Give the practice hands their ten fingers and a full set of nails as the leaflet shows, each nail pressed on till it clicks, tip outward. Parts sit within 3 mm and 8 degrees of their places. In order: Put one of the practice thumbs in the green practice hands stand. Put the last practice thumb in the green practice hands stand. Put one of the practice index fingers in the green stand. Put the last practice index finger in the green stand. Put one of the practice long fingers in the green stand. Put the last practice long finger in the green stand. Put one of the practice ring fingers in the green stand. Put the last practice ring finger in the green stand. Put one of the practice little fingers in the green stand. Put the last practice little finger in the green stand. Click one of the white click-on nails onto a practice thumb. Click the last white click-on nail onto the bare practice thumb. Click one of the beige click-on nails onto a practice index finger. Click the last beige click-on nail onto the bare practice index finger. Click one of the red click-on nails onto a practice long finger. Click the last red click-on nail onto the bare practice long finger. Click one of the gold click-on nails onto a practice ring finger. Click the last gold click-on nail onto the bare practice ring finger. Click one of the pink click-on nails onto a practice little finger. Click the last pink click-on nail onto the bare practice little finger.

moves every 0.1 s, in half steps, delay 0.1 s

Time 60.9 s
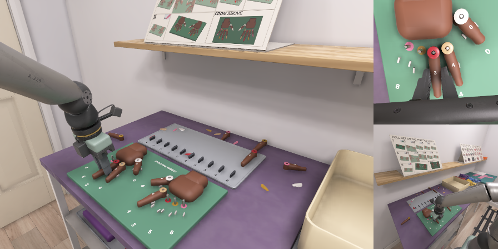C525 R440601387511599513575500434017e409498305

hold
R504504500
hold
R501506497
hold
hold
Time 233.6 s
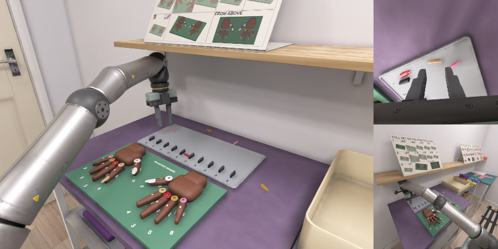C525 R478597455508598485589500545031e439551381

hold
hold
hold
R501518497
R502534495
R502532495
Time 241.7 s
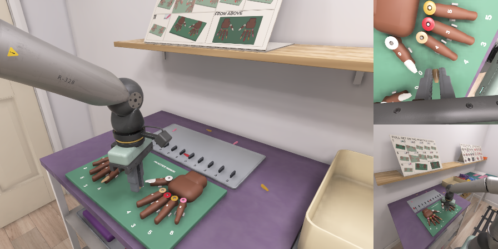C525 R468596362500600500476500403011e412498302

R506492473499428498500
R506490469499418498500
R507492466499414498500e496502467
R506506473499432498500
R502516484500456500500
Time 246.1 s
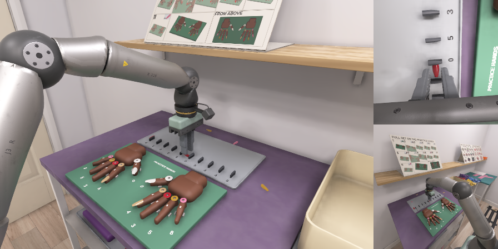C525 R499602410500600500434500425018e432518355

R500514500
R500508500
hold
R500500500500502500490
R500500500
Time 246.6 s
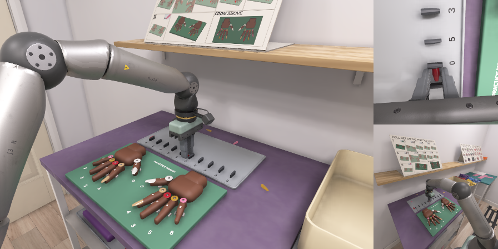C525 R499604410500600500433500425012e432519355

hold
hold
R500496500
R500474500
R498450496500498500500
R491446480500486500500
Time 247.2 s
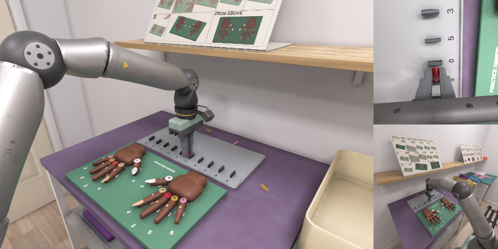C525 R499597409500600500435500424012e432517353

R484456459500472500500
R474470433500456500500
R464484411500442500500
R457492394500430500500
R453498387500426500500
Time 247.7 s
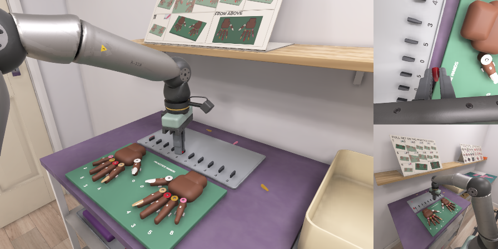C525 R489592386501600501482501402012e425505333

R451500382500424500500
R451500382497422499500
R452498384497422499500
R454498385498424501500
R459502395498432501500
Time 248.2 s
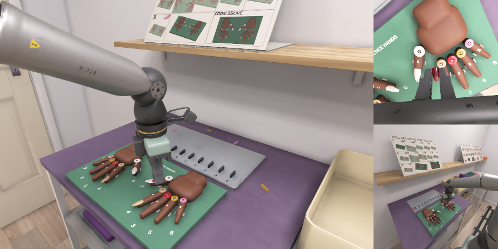C525 R477592354501600502553501415012e413498302

R466508415499444498500
R478520446499464498500
R490530474498484501500
R497522493
R499506498
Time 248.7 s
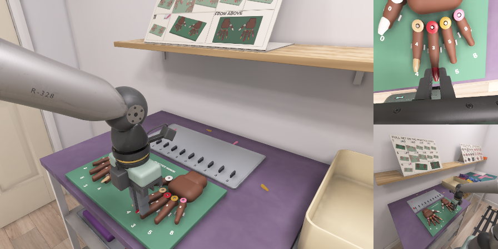C525 R472597344501600502571500429012e409499291

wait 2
R500500500
hold
R500504500500498500500
R502510499
R500510500
R500508500
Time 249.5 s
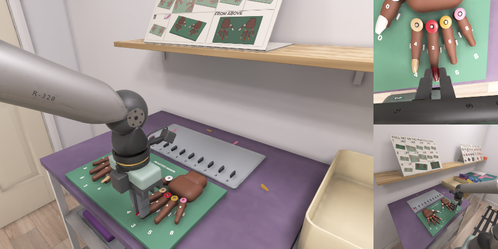C525 R473598344501600501571500430012e409499292

R500506500
R500506500
hold
hold
hold
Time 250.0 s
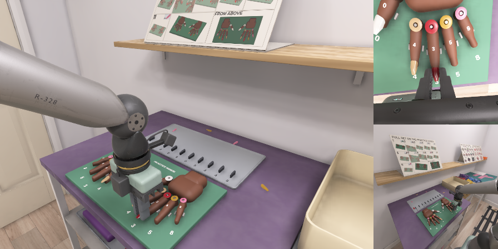C525 R473599344501600502571500430012e410499292

R500500500500500500515
R500500500500500500506
hold
hold
R500496500
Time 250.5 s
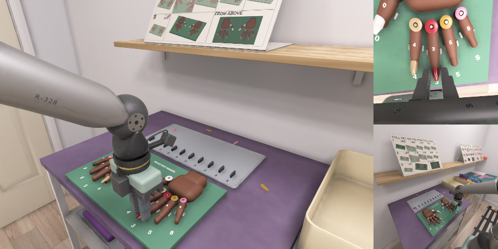C525 R472599344501600502571500430018e410499292

R500474500
R500456511500494500500
R498464563502470504500
R494482617506442508518
R492496638509432509500
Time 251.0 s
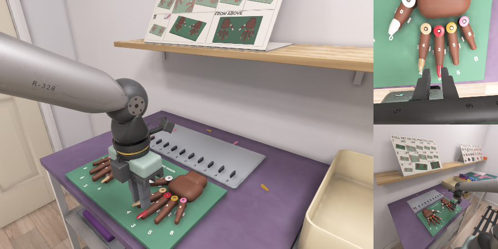C525 R472592357498600503585504448035e412498298

R491498636510434508500
R493500635511434506500
R493502635513434505500
R493502635515434504500e522522598
R493500635517434503500e523528595
